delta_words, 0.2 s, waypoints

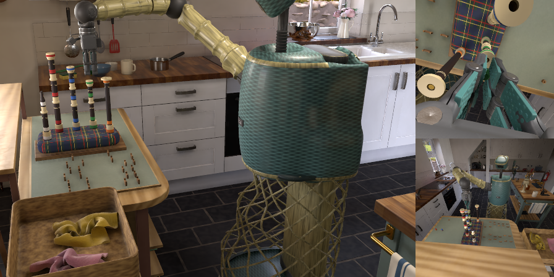R -477 412 1816, 0 100 0, -33 0 94, 7. Base. Camera 741, 0 36 93, 100 -1 0

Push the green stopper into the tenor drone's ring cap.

R left 8 down 8 near 3 tipaway 0 close 7 B500500500
